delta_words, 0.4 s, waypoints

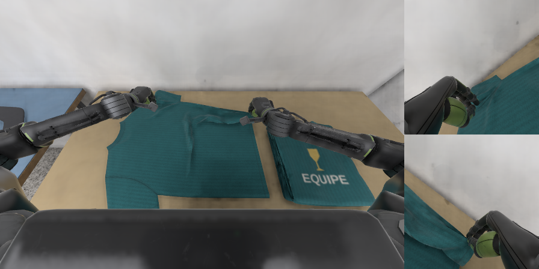R 227 471 419, 1 92 38, 1 -38 92, 0, tips 15 50 120, 19 59 126, 3 57 126, -12 51 122, -28 53 109. L -230 449 453, 3 94 33, -9 33 -94, 0, tips 12 -44 120, 24 -53 126, 4 -53 125, -12 -51 122, -27 -53 109. Base. Head 0 57. Camera 548, 0 84 54, 100 0 0

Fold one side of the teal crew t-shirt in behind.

R up 1 near 1 tipaway 0t506526484i500477490m502488494r500500500l500500500 L up 1 near 1 tipaway 0t499508502i499501500m500503500r500499500l500501500 B500500500 E500500
